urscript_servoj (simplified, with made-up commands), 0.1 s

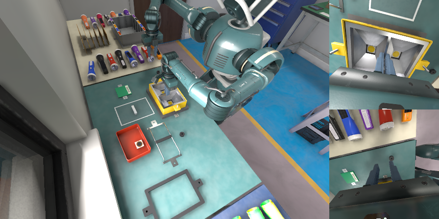R joints 124 64 -114 126 -74 88 149, 351 -253 134, 0 -1 -100, -100 0 0, 29. L joints 93 17 -93 106 92 -87 -92, 377 4 65, 0 0 -100, -2 -100 0, 5. Torso joints 247. Base. Camera 677 506 690, -30 -52 -80, -90 44 5
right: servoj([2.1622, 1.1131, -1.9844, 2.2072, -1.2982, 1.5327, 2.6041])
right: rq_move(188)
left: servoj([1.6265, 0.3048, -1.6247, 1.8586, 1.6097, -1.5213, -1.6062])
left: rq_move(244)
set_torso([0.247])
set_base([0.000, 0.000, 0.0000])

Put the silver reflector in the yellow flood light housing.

left: servoj([1.6285, 0.3051, -1.6260, 1.8638, 1.6024, -1.5198, -1.6010])
left: rq_move(207)
